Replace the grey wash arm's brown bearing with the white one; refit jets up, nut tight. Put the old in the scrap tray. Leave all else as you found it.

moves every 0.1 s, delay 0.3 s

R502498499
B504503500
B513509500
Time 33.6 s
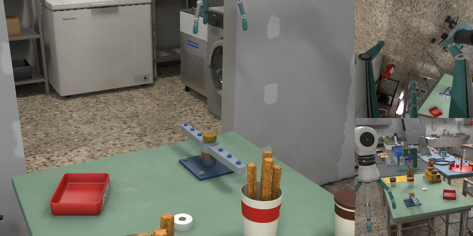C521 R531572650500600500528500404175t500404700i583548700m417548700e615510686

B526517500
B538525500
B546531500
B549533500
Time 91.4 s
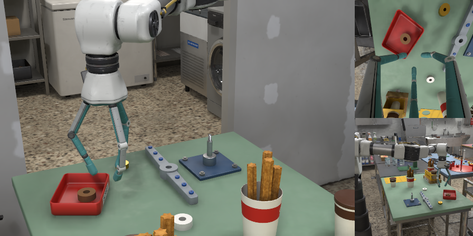C521 R467609466499600500600501506047t500470700i526515700m474515700e512529547

R555510473500493499500
R550512475500493500500
R541515480500494500500
R531517485
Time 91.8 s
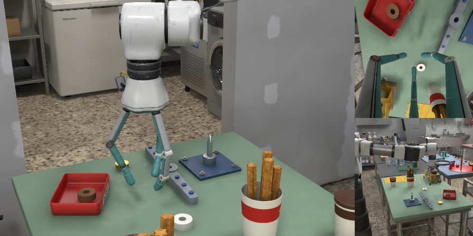C521 R487610457499600500599501514047t500470700i526515700m474515700e512531545

R519517491500498499500
R510515496
R504511498
R502507499
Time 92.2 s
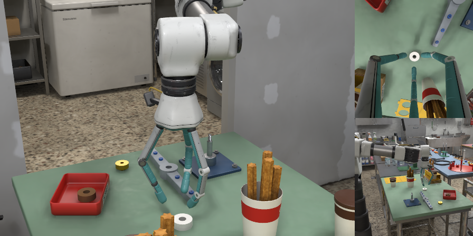C521 R500616450499600500598501520047t500470700i526515700m474515700e514534541

hold
hold
R501499500
hold
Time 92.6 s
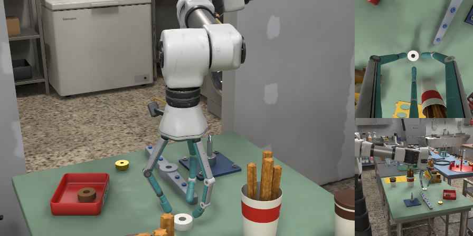C521 R502620449500600500598500521047t500470700i526515700m474515700e514536540

hold
R499507500
R497515500
R498520500
R499519500499500501500
R501512499
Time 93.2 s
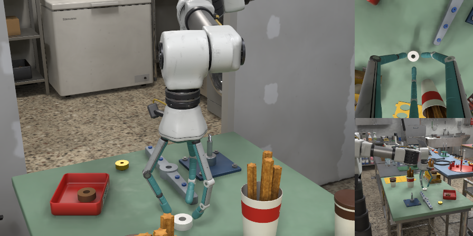C521 R501621450500600500598500521047t500470700i526515700m474515700e514537540

hold
R502501500500500500500
hold
hold
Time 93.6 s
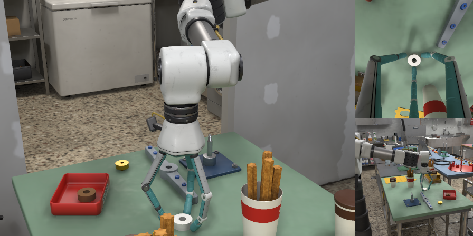C521 R500627450500600499598501521047t500470700i526515700m474515700e515540540

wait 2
R501499499t500505500i496497500m505497500
hold
Rt500505500i496497500m505497500
Rt500505500i496497500m505497500
Rt500505500i495497500m505497500
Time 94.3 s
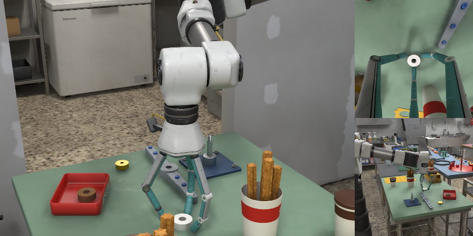C521 R501627450500600500598500521044t500472700i525515700m475515700e515541540

Rt500501499i498499499m502498499
Rt500505498i493496498m507495497
Rt500510497i488493496m512492495
Rt500512497i486492495m515491495
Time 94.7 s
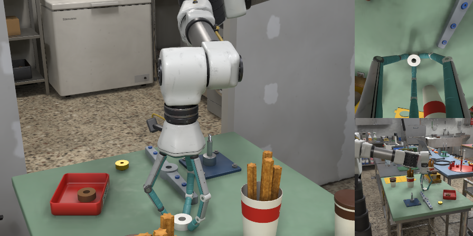C521 R501627450500600500598500521034t500477700i521512700m481512700e515541540

Rm514492495
R501497500
R501495500
R501490500
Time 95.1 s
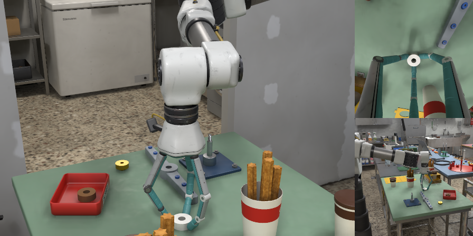C521 R501627450500600500598500521031t500478699i519511699m482511699e515541540

R501487499
R502481502
R504476507
R507471519e493484523
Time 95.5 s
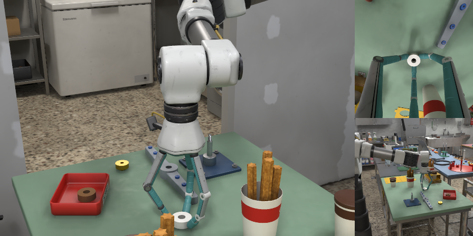C521 R500626450500600500598500521031t500478699i519511699m482511699e515540540

R511468533e491481534
R514469546
R516471555
R518475561
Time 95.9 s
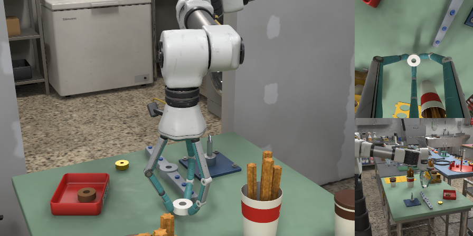C521 R501619452500600499598501521031t500478699i519511699m482511699e514537543

R519478562
R520481563
R519484563
R519487562
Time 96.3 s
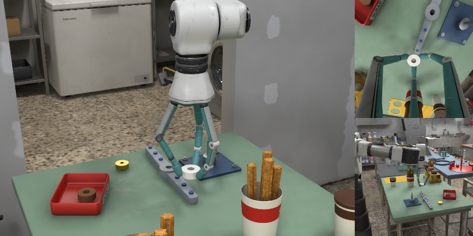C521 R506609470499600499598501521031t500478699i519511699m482511699e511531562

R518490560i487491496m513491496e516491560
R517494553
R514498544
R510502530
